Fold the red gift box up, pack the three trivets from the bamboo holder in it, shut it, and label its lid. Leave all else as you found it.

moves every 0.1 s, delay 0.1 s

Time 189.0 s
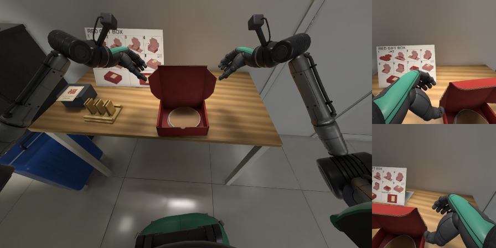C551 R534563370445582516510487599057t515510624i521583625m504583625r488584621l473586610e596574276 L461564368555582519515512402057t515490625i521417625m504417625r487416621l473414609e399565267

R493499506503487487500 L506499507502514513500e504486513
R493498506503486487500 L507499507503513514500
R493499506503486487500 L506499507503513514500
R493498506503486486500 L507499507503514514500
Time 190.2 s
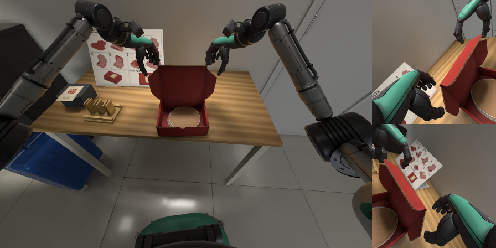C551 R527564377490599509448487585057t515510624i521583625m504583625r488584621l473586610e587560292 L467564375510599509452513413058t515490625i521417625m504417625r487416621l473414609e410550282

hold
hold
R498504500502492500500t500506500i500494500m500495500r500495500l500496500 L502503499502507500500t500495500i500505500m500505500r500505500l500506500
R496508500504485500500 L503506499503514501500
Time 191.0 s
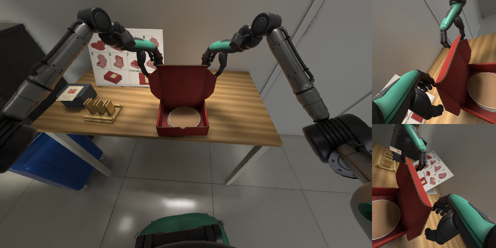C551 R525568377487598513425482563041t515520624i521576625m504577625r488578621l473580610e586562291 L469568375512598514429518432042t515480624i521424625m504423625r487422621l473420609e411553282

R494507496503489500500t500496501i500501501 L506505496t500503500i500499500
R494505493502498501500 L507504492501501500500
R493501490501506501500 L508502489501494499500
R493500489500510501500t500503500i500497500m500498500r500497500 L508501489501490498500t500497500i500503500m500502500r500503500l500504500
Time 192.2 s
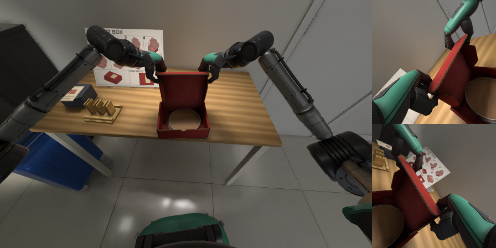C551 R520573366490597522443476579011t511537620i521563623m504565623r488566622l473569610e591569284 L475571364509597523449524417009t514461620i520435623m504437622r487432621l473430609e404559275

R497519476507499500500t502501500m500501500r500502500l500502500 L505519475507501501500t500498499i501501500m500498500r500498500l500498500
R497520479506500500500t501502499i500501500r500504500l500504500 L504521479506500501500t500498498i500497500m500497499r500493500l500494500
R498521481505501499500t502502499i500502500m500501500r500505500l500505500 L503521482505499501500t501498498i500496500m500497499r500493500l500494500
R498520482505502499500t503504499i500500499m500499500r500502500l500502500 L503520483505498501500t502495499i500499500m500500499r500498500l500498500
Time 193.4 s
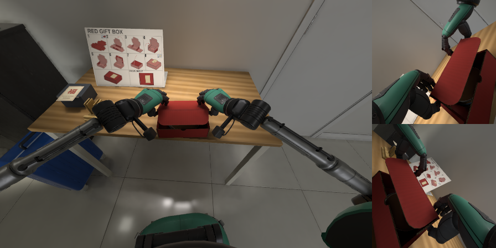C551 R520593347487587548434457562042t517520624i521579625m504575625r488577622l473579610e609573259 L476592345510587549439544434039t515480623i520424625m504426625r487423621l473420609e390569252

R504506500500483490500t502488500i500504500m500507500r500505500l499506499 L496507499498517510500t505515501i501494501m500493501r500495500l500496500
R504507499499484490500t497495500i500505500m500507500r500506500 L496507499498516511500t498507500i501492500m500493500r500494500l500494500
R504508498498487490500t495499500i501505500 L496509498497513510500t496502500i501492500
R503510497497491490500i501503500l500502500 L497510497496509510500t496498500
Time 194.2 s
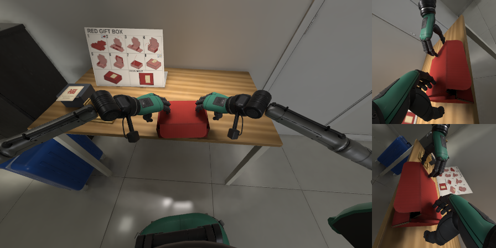C551 R523598345498591541411480541058t515511624i521587625m504583625r488583622l472585609e612562265 L473597343499591540414520453058t516489624i521415626m504418625r487417621l473415609e387558258

R507458503i500496500 L493458502
R507458503 L493459502
R504473502 L495474502
R502489501 L498490501500500500500
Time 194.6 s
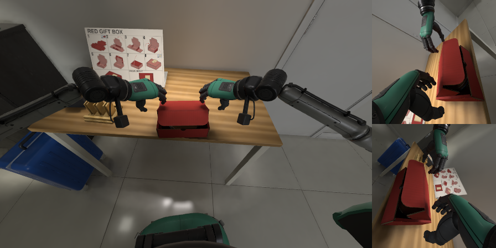C551 R526584346498591541411480541057t515511624i521583625m504583625r488583622l472585609e614558267 L470583344499591541414520453057t515489624i521417626m504418625r487417621l473415609e386554259

R500499500
hold
R502501502499500500500t500497500i500503500m500503500r500503500l500503500 L500498499500499499500t500503500i500497500m500497500r500497500l500497500e498496499
R512510513494500504500t500495500i500505500m500506500r500505500l500504500 L498491494502494496500t500509500i500492500m500491500r500491500l500495500
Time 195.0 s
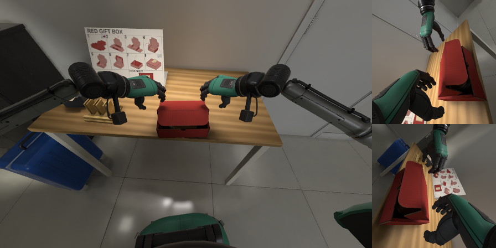C551 R526583346499591540411481541057t515510624i521583625m504583625r488584622l472586609e614557267 L470582343499591540414520453057t515489624i521417626m504417625r487416621l473414609e386552259

R523519524488500509500t500495500m500505500r500505500 L495483490503488492500t500514500i500487500m500486500r500486500l500491498
R530524530485501511500 L494480486503485490500t500514500i500487500m500486500r500486500l500491496
R531524531485501511500l500501500 L494480486503484489500l499492496
R531525531486501511500 L497482486503484489500
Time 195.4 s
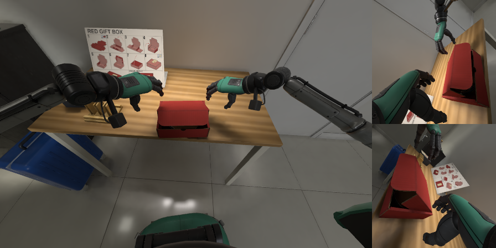C551 R536592357486596522414477545067t515506624i521588625m504588625r488589622l472590609e612560269 L468574339503590544428532439089t515505625i521401626m504401625r487400622l473405607e381552253

R528526532486501511500 L502484487503485490500
R514528534488501509500 L513489488503485490500
R496530534491501507500 L525494489504485490500
R477529530 L535499491504484489500
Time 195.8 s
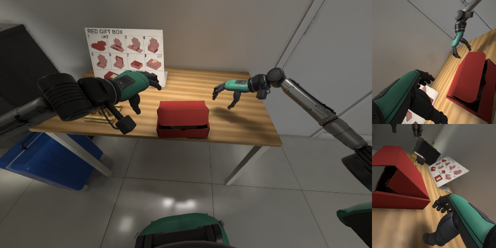C551 R542603370473596506418474550067t515506624i521588625m504588625r488589622l472591609e600566278 L473569334506587549449545427091t515506624i521401626m504400625r487400622l473404606e383557252

R464524524 L542502491503484489500
R454514512 L546504491503484489500e546536533
R452506499e484503509 L547504491504484490500e552533531
R463501489 L547504491504484490500e557530527
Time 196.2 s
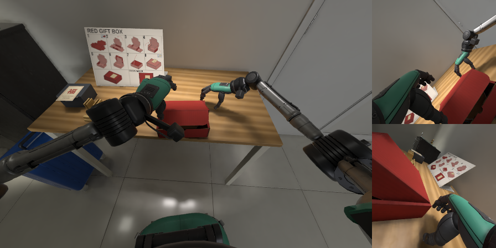C551 R527610376472596505418474551067t515506624i521588625m504588625r488589622l472591609e590569285 L488570331508584554471554421091t515506624i521401626m504400625r487400622l473404606e396568261

R478499485 L547505490504485490500e560526521
R491500489500500500500 L545510491503486490500e558523515
L540515494503487492500e551519508
L526526498502491495500e530515498
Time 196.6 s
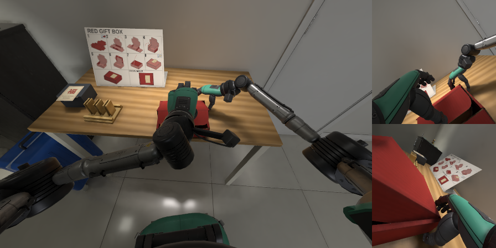C551 R519610372473596505418474551067t515506624i521588625m504588625r488589622l472591609e590570284 L508574327507580560499560420091t515506624i521401626m504400625r487400622l473404606e424581271

L511533501e508511492
L501524502
L499510501
hold
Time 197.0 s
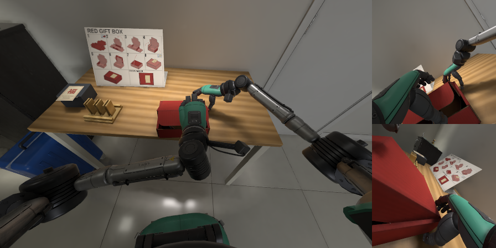C551 R519610372473596505418474551067t515506624i521588625m504588625r488589622l472591609e590570284 L511583328506579561503561421091t515506624i521401626m504400625r487400622l473404606e426584269

hold
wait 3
L499499500
hold
hold
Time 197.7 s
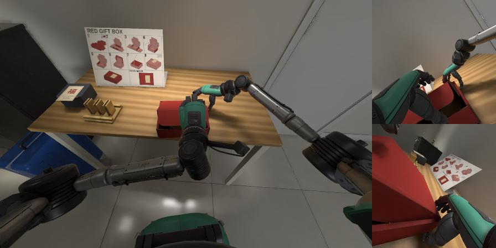C551 R519610372473596505418474551067t515506624i521588625m504588625r488589622l472591609e590570284 L511583328506579560503560420091t515506624i521401626m504400625r487400622l473404606e426584269

L500500500
hold
L500502503496500499500
L499506507489500499500
L499509510484500499500
L499510511482500500500
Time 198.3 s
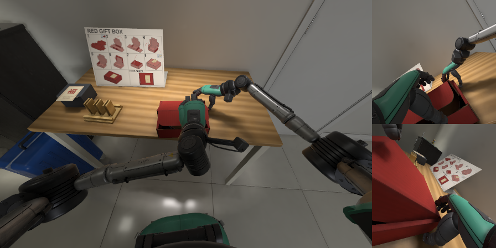C551 R519610372473596505418474551067t515506624i521588625m504588625r488589622l472591609e590570284 L511584329507583555503555417091t515506624i521401626m504400625r487400622l473404606e427584269

L500510512483500500500
L500511514487500499500
L499512515492500499500e502496504
L499513517
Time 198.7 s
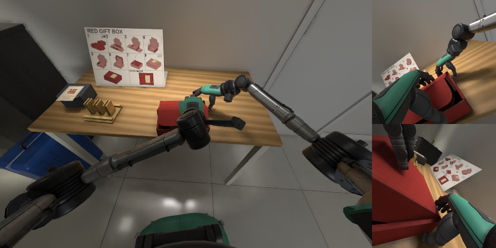C551 R519610372473596505418474551067t515506624i521588625m504588625r488589622l472591609e590570284 L511590334508594533503533406091t515506624i521401626m504400625r487399622l473404606e430583271

L499512517499500500500
R500500499 L499512518497500500500
L498511518494500500500i499501500
L499510518492500500500t499495501m500502501
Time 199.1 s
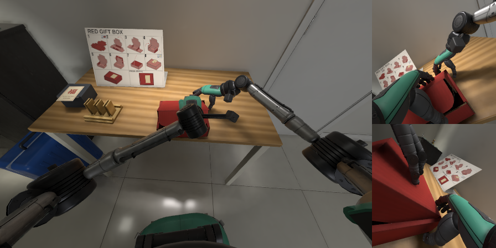C551 R519610372473596505418474551067t515506624i521589625m504588625r488589622l472591609e590570285 L511595341508595530503529404096t515511623i522399625m504398624r487399621l473404606e431582272

L499509514491500500500m500503501r500501500
L499508508491500499500t499492502i500503501
L499507503491500499500i500504501m499505502
L499507501492499500500t500492502
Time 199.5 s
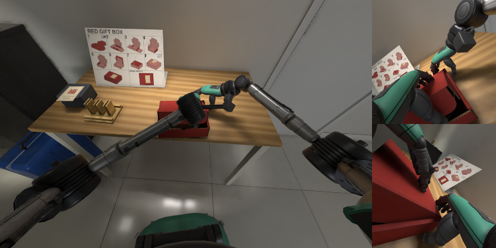C551 R519610372473596505418474551067t515506624i521589625m504588625r488589622l472591609e590570284 L511597345508597521503521402096t515509624i521398625m504398625r487399621l473404606e433581274

Ri501498500 L499505501493499500500m499505501
L499505500494500500500
L499506499494500500500t501494501
L499506498494500500500t501493501
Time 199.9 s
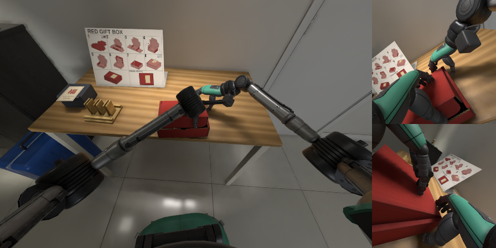C551 R519610372473596505418474551067t515506624i521589625m504588625r488589622l472591609e590570285 L511598345509599513503513401092t515507624i521401625m504398625r487400621l473404606e435580275

L499506496494499500500m500506501
L499506494494499500500
L499507492494500500500t500495501m499509501
L499506491495500500500m499510502
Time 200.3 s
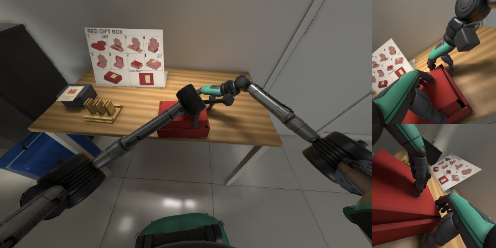C551 R519610372473596505418474551067t515505624i521588625m504588625r488589622l472591609e590570284 L511599343509599509503508400091t515504625i521401625m504396625r487400621l473404606e436580274

L499505491495500500500t500498501i501500500m499511502
Ri499500500 L500505491495500500500t500502500i500499500
L500505492494500500500t500504499
L500506493494500500500t500504499i500499500
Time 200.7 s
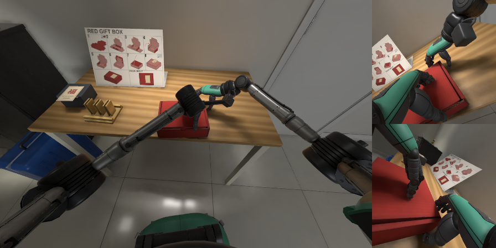C551 R519610371473596505418474551067t515505624i521587625m504588625r488589622l472591609e590570284 L511600340509600503503502400086t515502625i521401626m503402626r487400621l473403606e436581274

R505492502i500501500 L497495494t500498499i500506500m501505499r500506500l500506502
R513478505 L492476494t500491500i500511500m501509499r500512500l500511503e494491508
R520464504 L486460497t500489500i500511500m501510499r500513500l500513502e485478516
R524457498 L481457500t500489500i500510500m500512500r500512500l499510500e478470519
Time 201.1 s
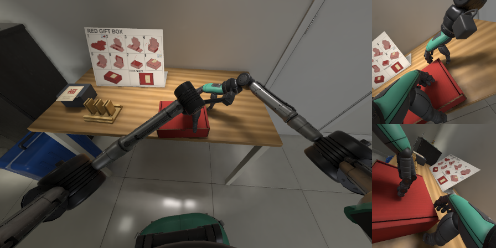C551 R522605372473596505418474551067t515505624i521588625m504588625r488589622l472591609e593567284 L509595337509600498503498400074t515499625i521409626m504410625r487408621l473414610e433577276

R520463495 L483467500499500500500t500490500i500511500m500512500r500512500e480474514
R511481496 L490484500t500490500i500511500m500512500r500512500l499501499e489486507
Lt500490500i500511500m500505500r500505500l500504500
R500501500 Lt500491500i500505500m500504500r500505500
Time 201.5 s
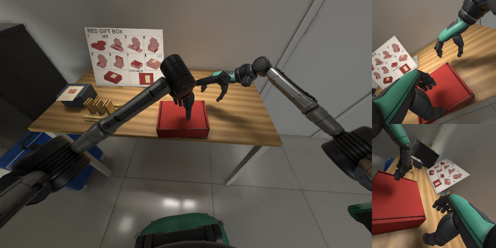C551 R529593371473596505418474551067t515505624i521588625m504588625r488589622l472591609e597564283 L503584337509600498503497400047t515486625i521422626m504425625r487423621l472421609e428571280

Lt500497499i500503499l500503500
Lt501484497i500510498m500507499
R500499498t500503500i500497500m500497500r500497500l500498500 L497498501t500498500i500502500m500501500
R502497494499495496500t500509500i500491500m500492500r500492500l500492500 L481493510503500501500t500488498i500506499m500503499
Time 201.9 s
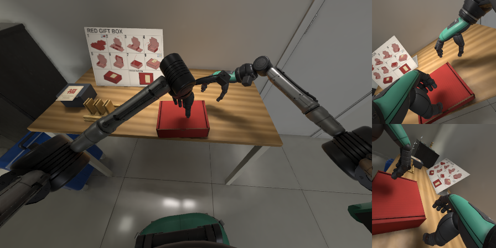C551 R529593371473596505418474551067t515506624i521588625m504588625r488589622l472590609e597563283 L503584337509600497503497400028t516474623i521432625m504430625r487427621l472425609e428570280

R504495488497491492500t500512500i500487500m500488500r500488500l500488500 L463487521505499502500t499506501i500495501m500498500
R505493485496488490500t500512500i500488500m500488500r500488500l500488500 L453484526506499502500
R505492484496488489500t500504500i500498500m500499500r500494500l500495500 L451484527506500503500
R505493485496488489500t501518497i500492499m500496499r500496500l500497500 L452484526506500503500
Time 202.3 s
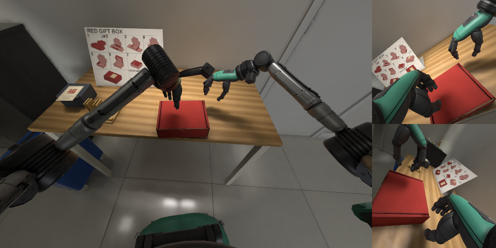C551 R531591366483599499410485541041t515518624i521575625m504575625r488576622l473577609e597560285 L489579346506600504504504400033t515477624i521428625m504428625r487427621l472425609e418568278

R505493484496488489500t500501500i500498500m500497500 L451485525506500503500
R505493484496488490500t500506499i500495500m500496500 L450486522506500502500e471489489
R504493485497488490500t499494501i500501500 L447487519506500502500
R503496491498492494500i500501500 L445488514505500502500
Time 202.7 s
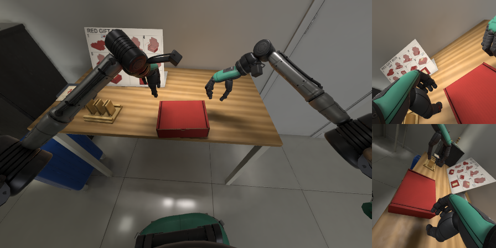C551 R534589360497600493404499527032t515524624i521571625m504573625r488573622l473575609e596557287 L471574355503599511503511401035t515478624i521427626m504428625r487427621l472425609e409565275

R501499496 L445491509505500502500
L444493504505499501500
L444494500505499501500
L443497495504500501500
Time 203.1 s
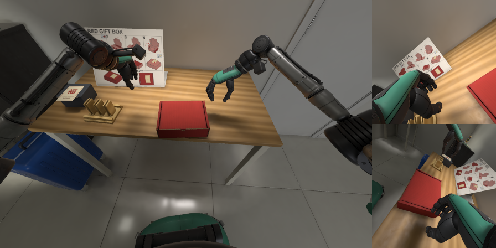C551 R535588358503600491402505520036t515521624i521572625m504573625r488573622l473575609e595556289 L448570360500598519503519402035t515478624i521427626m504428625r487427621l472425609e397562267

L443498492503500501500
L443499490504500500500e471489463
L444501490505500500500e472487460
L443503490506500500500
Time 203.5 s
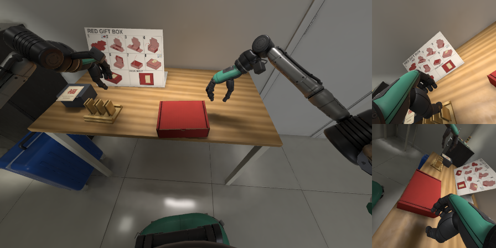C551 R535588358503600491402505520036t515521624i521572625m504573625r488573622l473575609e595556289 L421570358500597525503525403035t515478624i521427626m504428625r487427621l472425609e382558249

L443506491507500501500
L443508494510500501500
L444511496512500500500
L445514499515500500500
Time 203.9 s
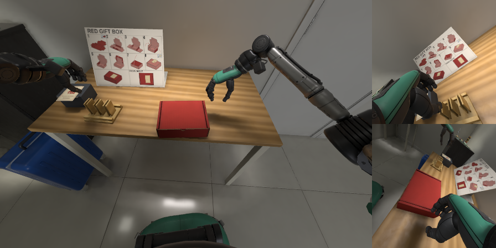C551 R535588358503600491402505520036t515521624i521572625m504573625r488573622l473575609e595556289 L401572355499594534503534406035t515478624i521427626m504428625r487427621l472425609e376554236

L446516502518500500500
L449519504519500501500
L450519506520500501500
L452521507520500500500
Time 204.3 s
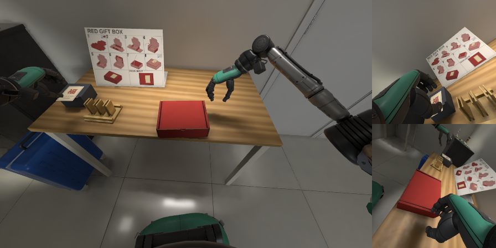C551 R535588358503600491402505520036t515521624i521572625m504573625r488573622l473575609e595556289 L376579357498582558503558419036t515478624i521427626m504428625r487427621l472425609e373549225

L454520506520500500500
L470511504513500501500
L488504502
hold
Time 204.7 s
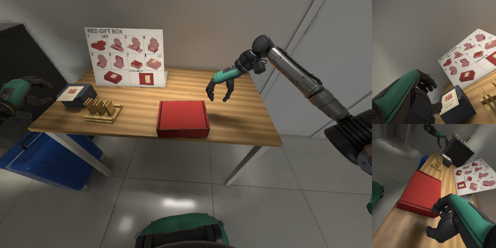C551 R535588358503600491402505520036t515521624i521572625m504573625r488573622l473575609e596556289 L361585359498567574502574433036t515478624i521427626m504428625r487427621l472425609e374549227

hold
L501499500
hold
L500507501504500500500t500498500i500502500r500503500l500503500
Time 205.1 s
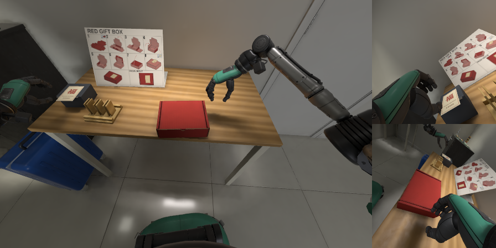C551 R535588358503600491402505520036t515521624i521572625m504573625r488573622l473575609e595556289 L361585359498567574502574433036t515478624i521427626m504428625r487427621l472425609e373550227

L499521501510500500500t501494499i500504499m500501500
L498534501514501500500t500499500i500501500m500500501
L496537501515501500500t500494499i500503499m500501500
L497531505514501501500t500500501i500501500m500502500r500502500l500502500
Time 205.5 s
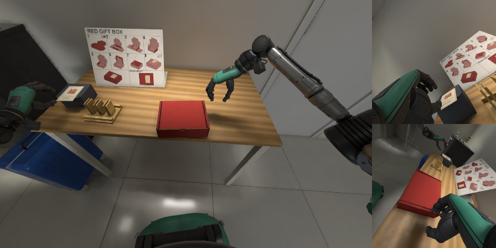C551 R535588358503600491402505520036t515521624i521572625m504573625r488573622l473575609e595556289 L360594360499556583501583444031t515475624i521430625m504428625r487430621l472428609e378561231

L499521511511500501500t500497501i500504501m500505500r500505500l500505500
L500511516508500500500t500498501i500503501
L500506518505500500500i500504500m500505500
L500502514503500500500t500494499i500503499m500502500
